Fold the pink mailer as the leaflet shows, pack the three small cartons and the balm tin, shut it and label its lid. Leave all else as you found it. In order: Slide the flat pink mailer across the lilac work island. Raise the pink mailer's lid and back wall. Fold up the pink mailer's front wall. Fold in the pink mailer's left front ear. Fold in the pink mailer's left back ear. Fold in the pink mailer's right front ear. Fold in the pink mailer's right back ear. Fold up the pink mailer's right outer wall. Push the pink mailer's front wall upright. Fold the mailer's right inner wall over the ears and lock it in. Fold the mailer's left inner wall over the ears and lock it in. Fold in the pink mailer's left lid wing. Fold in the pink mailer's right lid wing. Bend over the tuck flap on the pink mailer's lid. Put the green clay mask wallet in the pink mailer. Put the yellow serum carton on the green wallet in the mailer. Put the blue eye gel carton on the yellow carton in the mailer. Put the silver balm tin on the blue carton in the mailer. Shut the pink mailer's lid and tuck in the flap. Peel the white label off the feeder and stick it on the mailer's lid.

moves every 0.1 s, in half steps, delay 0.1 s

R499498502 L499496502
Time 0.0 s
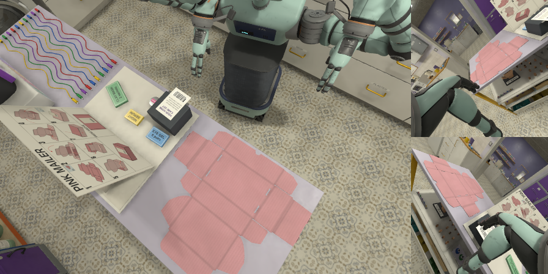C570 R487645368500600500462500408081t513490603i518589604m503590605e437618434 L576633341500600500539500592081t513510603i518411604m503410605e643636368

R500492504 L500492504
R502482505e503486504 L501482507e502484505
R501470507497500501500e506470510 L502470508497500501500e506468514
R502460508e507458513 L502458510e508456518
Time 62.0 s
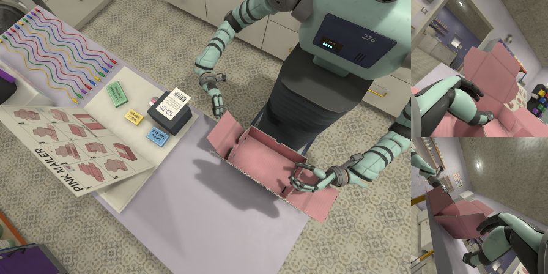C570 R496671326501555417526419447050t513508604i518571605m504571605e516677436 L557666277413502549549513586034t514484605i517437605m503437605e665688314

R500492475e494504481 Lt493502499
Re499500497 Lt492502499
Lm500500499
Lt493503500
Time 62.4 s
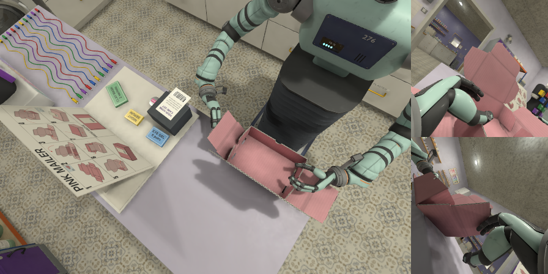C570 R495670320497553415525418448050t513508604i518571605m504571605e515677434 L557666277413502549549513586033t512483604i517437605m504437606e666688314

hold
R501498498
R501498498 Lt494503499
R501498498
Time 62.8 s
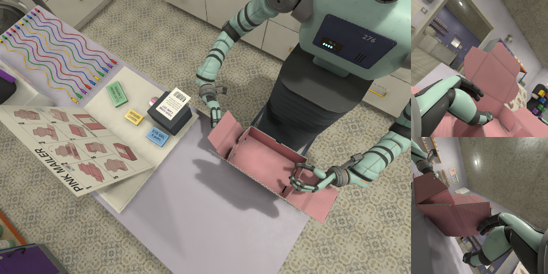C570 R495670319497553415525418448050t513508604i518571605m504571605e515677434 L557666277413502549549513586033t512484605i517437605m504438605e666688314

hold
hold
L502504501504500497500t494504500
L502508501507500495500m499499500
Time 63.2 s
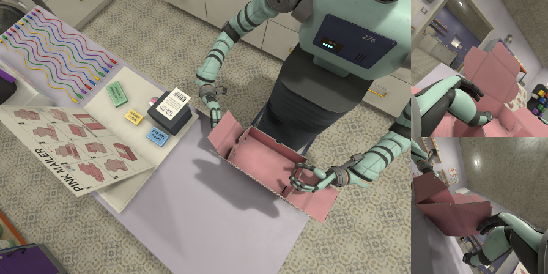C570 R495670319497553415525418448050t513508604i518571605m504571605e515677434 L557666277413503549549511586033t512484604i517437605m504438605e666688314

L502508501510502494500
L502508501508500493500
hold
L500508500502500501500
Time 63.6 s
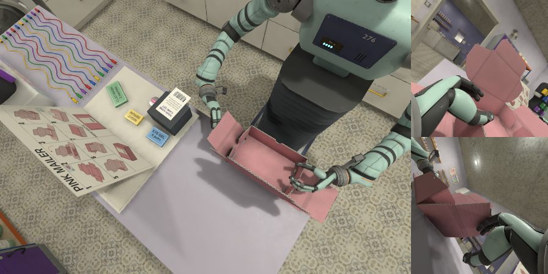C570 R495670319497553415525418448050t513508604i518571605m504571605e515677434 L557667277413504550550505587034t514484605i517437605m504438605e666687313

Lm498498501
Lt492503499
R504494493
R515474467506494501500 L499506502499500502500
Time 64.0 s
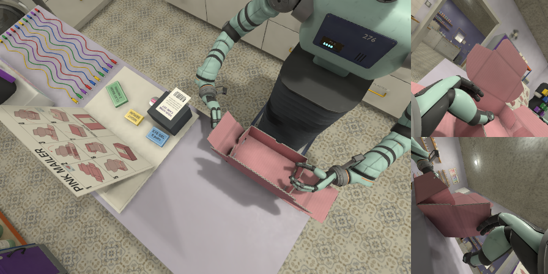C570 R495670319497553415525418448050t513508604i518571605m504571605e515677433 L557667277413504550550505587033t514484605i517437605m504439605e666687313

R528456440512484504500 L499506502496500503500t491503499m498497500
R535460430516468508500 L498508499
R539470435518456512500 Lt490503499
R539480444522450514500
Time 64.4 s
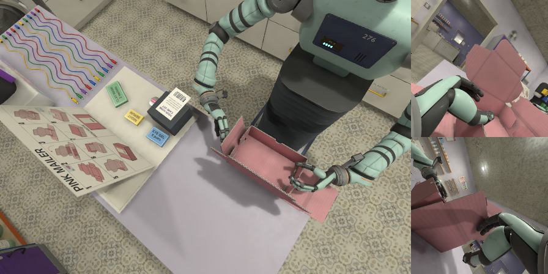C570 R502663305512563423541426446050t513508604i518570605m504571605e498667420 L557667277413504549549507587033t514484605i517437605m503439605e666687313

R537490452526448516500 Lm498496500
R534498457523448517500 Lt489503498
R530504461519452515500
R525510470517468516500 Lm498496501
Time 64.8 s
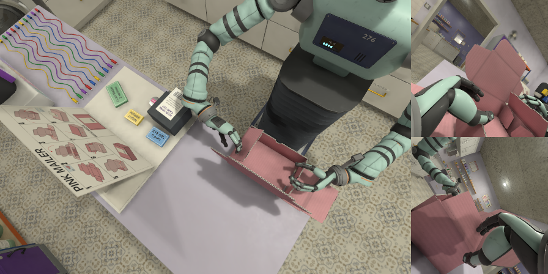C570 R510663297530576443569441457049t513508604i517568605m504571605e490657399 L557667277413504549549507587033t514483604i517437605m503438605e666687313

R518514483512486516500i500503500 Lt488504499
R515514490509494516500 Lm498495501
R511516492510496519500t500503500i500498500m500497500
R509518496509506521500t500505500i501495500m500495500 Lt487504499
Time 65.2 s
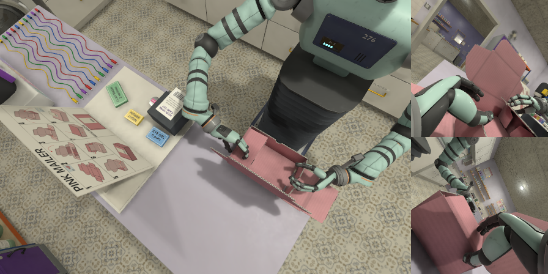C570 R513667294524584452579454459049t513509604i517570605m504570605e489652393 L557667277413504549549507587034t514484604i517437605m503437606e666687313

R507520499507516524500m500495500
R508522502506522526500t500499500i500495500m500495500 Lm499496500
R508522502506520526500t500499500i500500501m500495500
R506518501507512522500i500501500m500495500 Lt487504499
